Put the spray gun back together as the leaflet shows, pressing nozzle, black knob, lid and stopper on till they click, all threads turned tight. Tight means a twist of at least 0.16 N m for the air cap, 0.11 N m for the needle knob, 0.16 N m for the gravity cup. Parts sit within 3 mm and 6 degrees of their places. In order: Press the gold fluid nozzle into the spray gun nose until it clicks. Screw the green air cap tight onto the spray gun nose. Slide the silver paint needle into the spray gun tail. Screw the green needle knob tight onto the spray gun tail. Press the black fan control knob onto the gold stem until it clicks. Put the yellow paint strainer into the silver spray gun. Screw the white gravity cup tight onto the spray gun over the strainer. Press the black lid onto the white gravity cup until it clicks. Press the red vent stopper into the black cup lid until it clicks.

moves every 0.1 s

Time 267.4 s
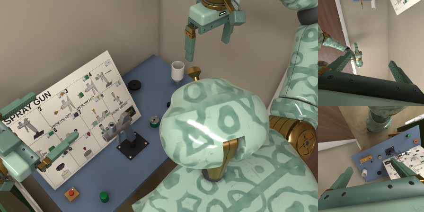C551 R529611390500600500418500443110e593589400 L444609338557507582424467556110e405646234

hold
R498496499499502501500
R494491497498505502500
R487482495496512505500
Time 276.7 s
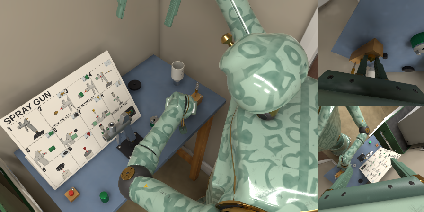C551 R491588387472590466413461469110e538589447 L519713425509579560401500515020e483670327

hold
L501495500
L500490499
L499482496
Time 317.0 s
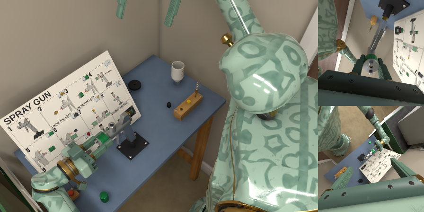C551 R491588387472590466413461469110e538589447 L456682370567500574426509567037e472681280

L501500499536501539500e502502505
L501500499534501538500
L500500499529501532500
L500500499522501524500
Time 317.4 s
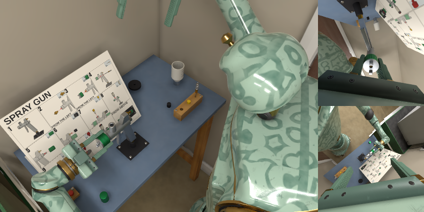C551 R491588387471590466413461469110e538588447 L456682370567500574438445556037e473682281

L500500499512501514500
hold
hold
hold
L500500499499501500523
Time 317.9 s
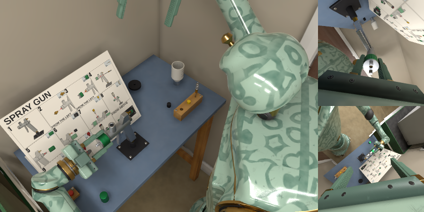C551 R491588387472590466413461469110e538588447 L456682370567500574443436552037e473682281

hold
hold
hold
L501499500496500496500
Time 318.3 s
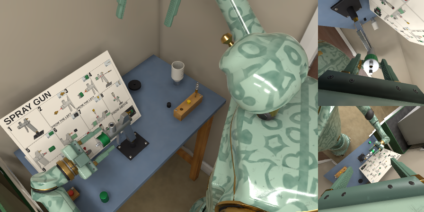C551 R491588387472590466413461469110e538588447 L455682369568500574443437552060e473681281

L501499500488500488500
L501499500479500478500
L501499500471500469500
L501500500466500463500
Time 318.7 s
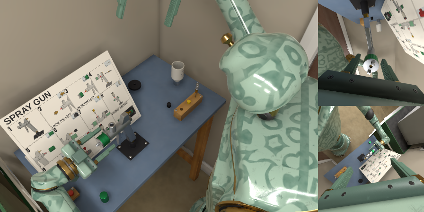C551 R491588387472590466413461469110e538588447 L456682370568500573430472565060e472681281

L500500499464499462500
L500499499463499462500
L501499500463500462500
L501499500464500462500e500500501
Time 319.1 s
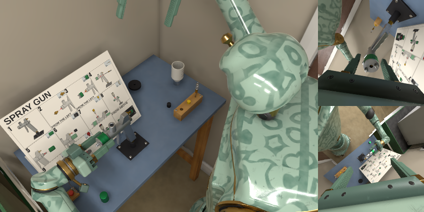C551 R491588387472590466413461469110e538588447 L456682369568500574435546560060e472680280

L500500500464500461500
L501500500464500461500
L501499500464500462500
L501499500464500462500
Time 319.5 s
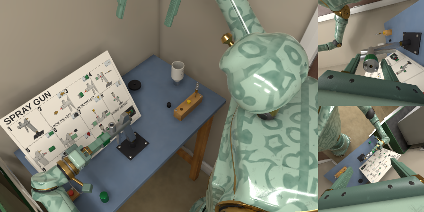C551 R491588387472590466413461469110e538588447 L456682370568500573477595522060e471680280

L500500500464500462500
L500500499463500462500
L500500499463500462500
L501499500464499462500
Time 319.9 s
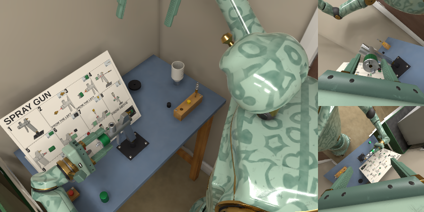C551 R491588387472590466413461469110e538588447 L456682369568500573531590471060e470678279

L501500500464499462500
L501499500464500462500
L500499500464500462500
L500500500464500462500
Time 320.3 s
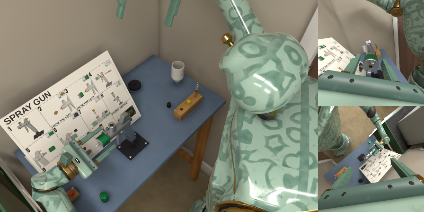C551 R491588387472590466413461469110e538588447 L456682370567500574569536437060e470677278

L501500499464500462500
L501499499464500462500
L500499500464500462500
L500500500467500465500e498498500
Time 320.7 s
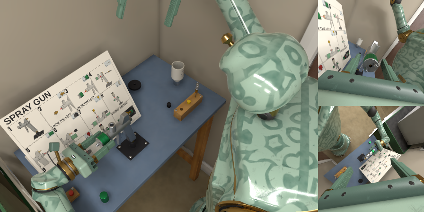C551 R491588387472590466413461469110e538588447 L456682370567500574568462438060e468675277

L501500500473500472500
L501500500483500481500
L500499500492500492500
L501499500498500498500
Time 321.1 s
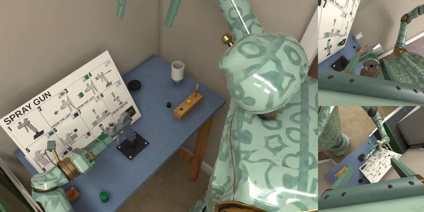C551 R491588387472590466413461469110e538589447 L456682370567500574552429453060e468674277

hold
hold
L500500499500500500460
L500500499500500500460
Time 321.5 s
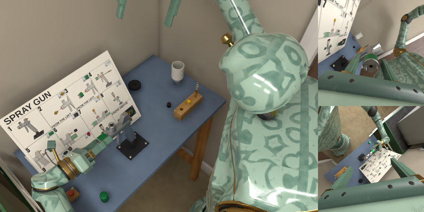C551 R491588387472590466413461469110e538589447 L456682370567500574552429453045e468674277

L501500500500500500460
L501499500500500500490
L501499500505500505490
L501499500512500513490
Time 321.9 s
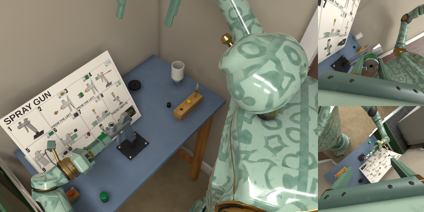C551 R491588387472590466413461469110e538589447 L456682370567500574554431451037e468674277

L501499500521500523500
L501499500530500531500
L501499500535501536500
L501499500536501538500
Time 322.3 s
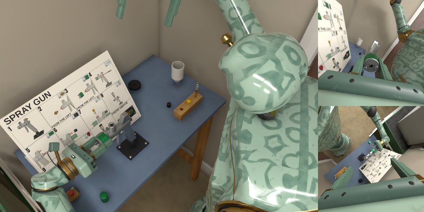C551 R491588387472590466413461469110e538589447 L456682370567500574573481434037e469676277

L501499500536501538500
L501499500536501538500
L501499499536501538500
L502499499536501538500
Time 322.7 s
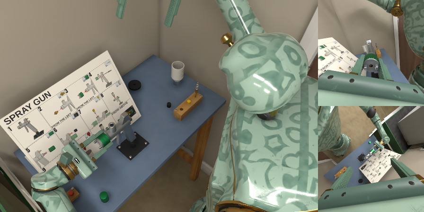C551 R491588387472590466413461469110e538589447 L455682370567500574563553443037e470677278

L502499499536501539500
L502499499537501539500
L502499499536501539500
L502499499536501538500
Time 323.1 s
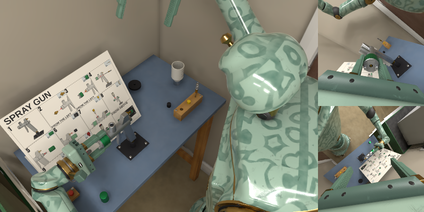C551 R491588387472590466413461469110e538589447 L455682370567500574517597484037e471679279

L502500499536501538500
L502500499536501539500
L502500499536501539500
L502500499536501538500
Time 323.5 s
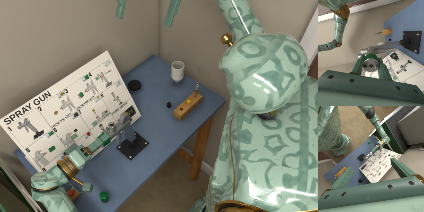C551 R491588387472590466413461469110e538589447 L455682370567500574463587534037e471680280

L502500499536501538500
L502500499536501538500
L502500499536501538500
L501501499536501539500
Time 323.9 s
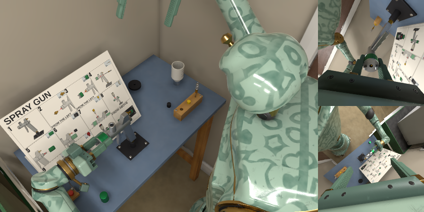C551 R491588387472590466413461469110e538589447 L456682370567500574429528564037e472681280

L501501499536501539500
L501501500536501539500
L501501500532501535500
L501501500526501528500
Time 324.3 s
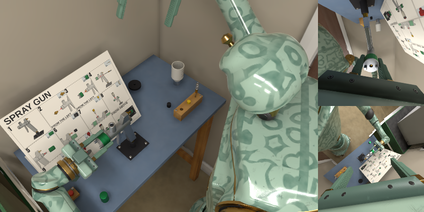C551 R491588387472590466413461469110e538589447 L456682370567500574431463562037e473681281

L501501500517501519500
hold
hold
hold
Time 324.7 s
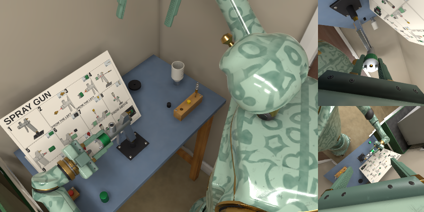C551 R491588387472590466413461469110e538589447 L456682370567500574442437552037e473682281

L501500500500501500523
hold
hold
L500500500
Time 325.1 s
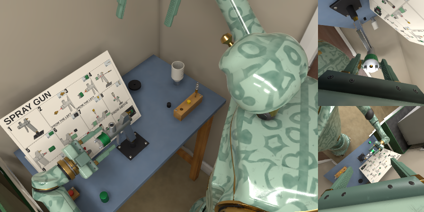C551 R491588387472590466413461469110e538589447 L456682370568499574443437552060e473682281

L500500500495500496500
L500500500487500488500e501502501
L500499499479500478500
L501499500471500469500
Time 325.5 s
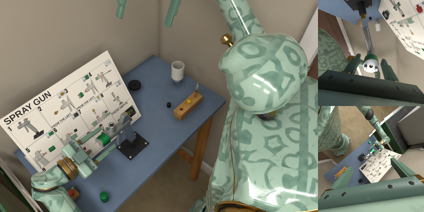C551 R491588387472590466413461469110e538589447 L456682370568500574431464563060e473682281

L501499500466500464500
L501500500464500462500
L500500499463499462500
L500499499463499462500
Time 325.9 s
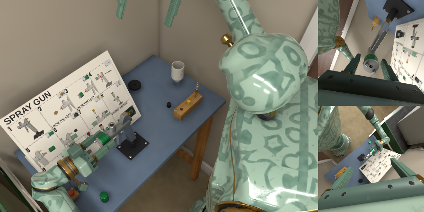C551 R491588387472590466413461469110e538589447 L456682370568501574432538562060e472681281

L501499500464500461500
L501500500464500461500
L500500500464500462500
L500500500464500462500
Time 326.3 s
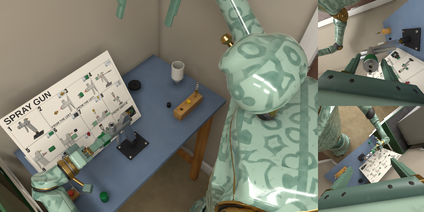C551 R491588387472590466413461469110e538589447 L456682370568500573470592527060e471680280

L501499500464499462500
L501499500463500462500
L500499499464500462500e500499500
L500499499464500462500
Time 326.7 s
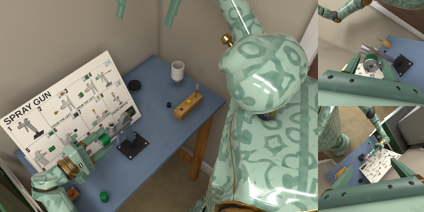C551 R491588387472590466413461469110e538589447 L456682370568500574525594477060e471679279

L501500500464500462500
L500500500463500462500
L500500500463500462500
L501499500464500462500
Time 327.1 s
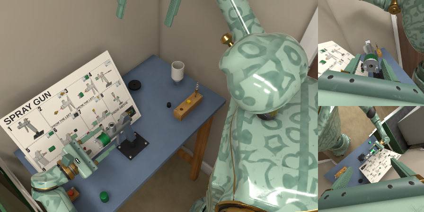C551 R491588387472590466413461469110e538589447 L456682370568500573566544439060e470678279

L501500500464500462500
L501500500464499462500
L501500499464500462500
L501499499464500462500
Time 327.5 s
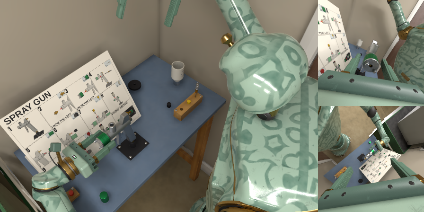C551 R491588387472590466413461469110e538589447 L456682370568500574570470435060e469676278

L500499500467500465500
L500499500473500472500
L500500500483500482500
L501500500492500492500
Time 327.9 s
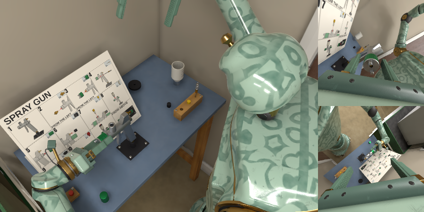C551 R491588387472590466413461469110e538589447 L456682370568500574552429452060e468674277

hold
L501499499500500500500
hold
L500499500500500500460
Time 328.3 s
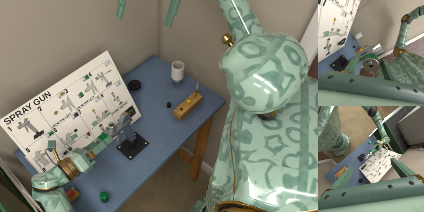C551 R491588387472590466413461469110e538589447 L456682370568500574551428453060e468674277

L500499500500500500460
L501500500500500500460
L501500500500500500490
L501500500505500505490
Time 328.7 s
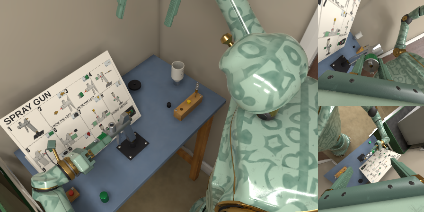C551 R491588387472590466413461469110e538589447 L456682370568500574552429453037e468674277

L501500500512500513490
L501500500521500522500
L501499500530500531500
L501499500535500536500
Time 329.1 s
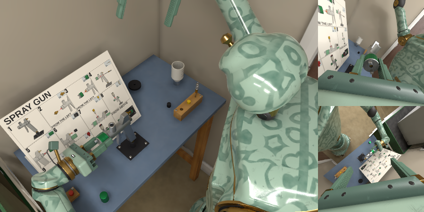C551 R491588387472590466413461469110e538589447 L456682370567500574571471436037e468675277

L501499500536501538500
L501499500536501538500
L501499500537501538500
L501499500537501538500
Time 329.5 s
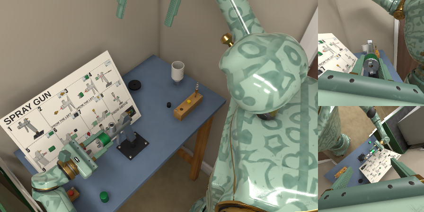C551 R491588387472590466413461469110e538589447 L456682370567500574566545440037e470677278

L502499499536501538500
L502499499536501538500
L502499499536501538500
L502499499536501539500
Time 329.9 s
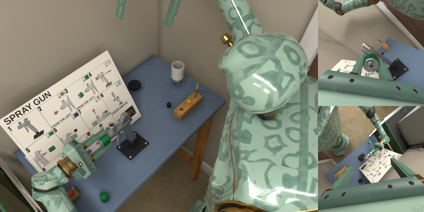C551 R491588387472590466413461469110e538589447 L456682370567500574525594477037e470678279

L502499499536501539500
L502500499536501539500
L502500499536501538500
L502500499536501538500
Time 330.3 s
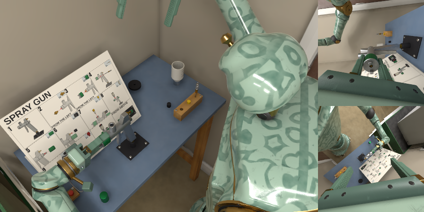C551 R491588387472590466413461469110e538589447 L456682370567500574470591527037e471680279

L502500499536501539500
L502500499536501539500
L502500499536501538500
L502500499536501538500
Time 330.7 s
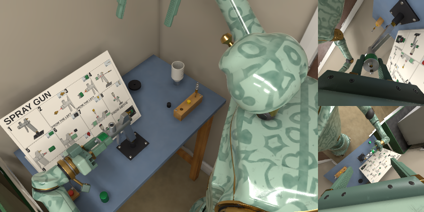C551 R491588387472590466413461469110e538589447 L456682370567500574431538562037e472681280

L501500500536501539500
L501500500536501539500
L501500500536501538500
L501500500532501535500e503503504
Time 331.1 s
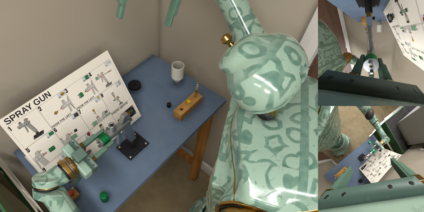C551 R491588387472590466413461469110e538589447 L456682370567500574431464563037e472681281

L501500500526501528500
L501500500517501519500
L501500500508501509500
hold
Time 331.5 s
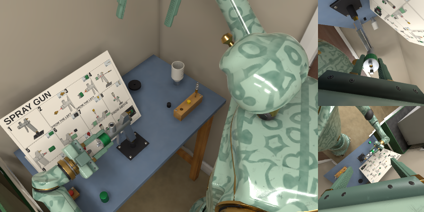C551 R491588387472590466413461469110e538589447 L456682370567500574442438552037e473682281

hold
L501500500500501500523
hold
hold
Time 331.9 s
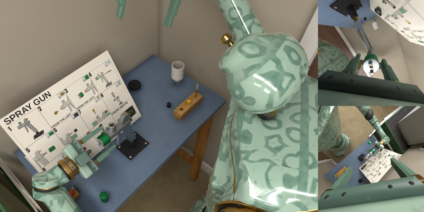C551 R491588387472590466413461469110e538589447 L456682370568500574442438553060e473682282

hold
L500500500498500499500
L500500500491500492500
L500499500483500483500
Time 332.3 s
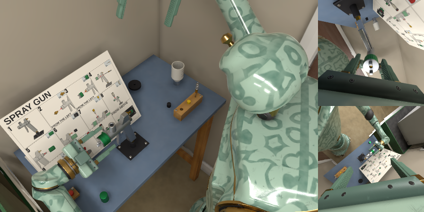C551 R491588387472590466413461469110e538588447 L456682370568501573438447558060e473682282

L501499499475499473500
L501500499468499466500
L501500500465500462500
L500499500464500461500
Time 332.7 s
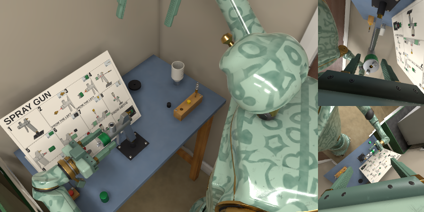C551 R491588387472590466413461469110e538588447 L456682370568500574427511567060e472681281

L500499500464500462500
L500499499464500462500
L501500499463500462500
L501500500463500462500
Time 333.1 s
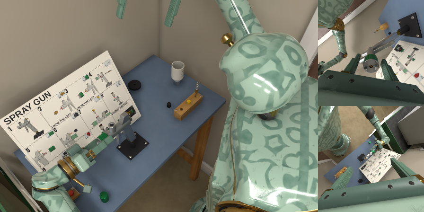C551 R491588387472590466413461469110e538588447 L456682370568500573453577543060e472680280

L500499500464499462500
L500500500464499462500
L501499500464500462500e500500500
L501500500464500462500
